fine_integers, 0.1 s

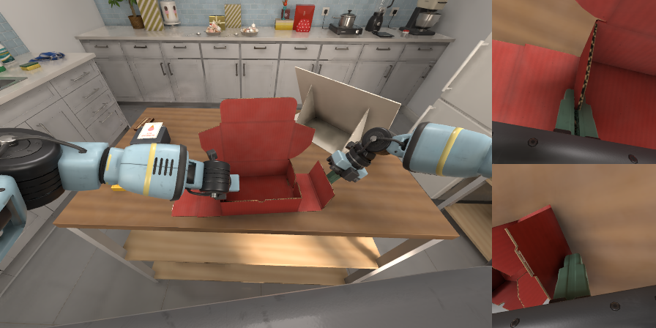R 501 -320 35, 3 49 -87, -20 -85 -49, 0. L 531 26 23, 50 -3 -87, -6 -100 0, 2. Base. Head -7 46. Camera 148 -9 533, 69 -8 -72, -11 -99 0
50128,-32002,3535,-26095,2705,235,0,53124,2566,2310,30205,-852,8063,239,0,0,0,-1151,8037

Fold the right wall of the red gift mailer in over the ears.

50240,-31040,3349,-24795,2550,208,0,53052,2515,1982,30238,-839,8040,0,16,-4,2,-1155,8034
